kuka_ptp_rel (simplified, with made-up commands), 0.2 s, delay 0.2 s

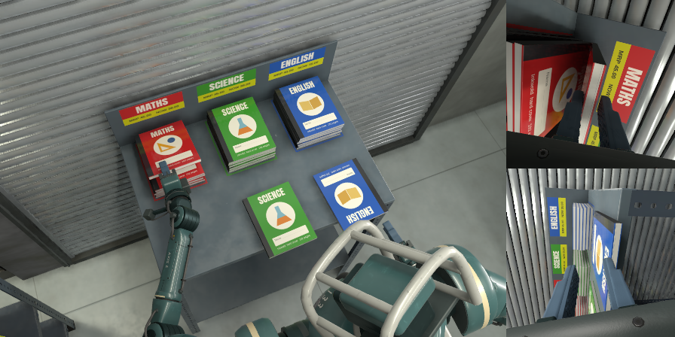R joints -52 49 -17 125 -99 -44 21, 292 -282 928, 99 5 -11, -9 -28 -96, 30. L joints 33 36 -38 91 0 -43 -39, 663 263 1011, 94 2 -35, 35 0 94, 19. Torso joints 484. Base. Camera -15 287 2302, 41 -18 -90, -37 -93 2

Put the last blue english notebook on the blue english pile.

R: PTP_REL {A1 5.32, A2 -1.65, A3 -3.04, A4 -5.08, A5 -2.83, A6 -1.07, A7 8.07}
L: PTP_REL {A1 1.53, A2 0.51, A3 -1.02, A4 -0.09, A5 4.00, A6 -2.29, A7 -1.77}
L: GRIP(38.3)
